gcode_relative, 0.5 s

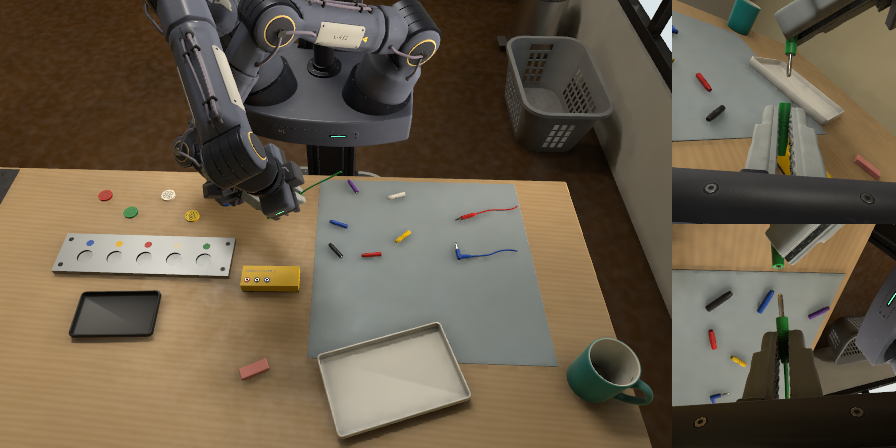R 483 20 156, -44 26 -86, -86 -39 33, 7. L 473 -36 98, 56 83 -4, 77 -49 42, 8. Camera 1022 158 825, -58 -7 -81, -12 99 0

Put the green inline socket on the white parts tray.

T1 G91 G1 X31.7 Y-25.6 Z6.9 A7.9 B-1.0 C-3.2 S0.0
T2 G91 G1 X1.5 Y1.7 Z-0.8 A-0.3 B0.2 C0.0 S0.0
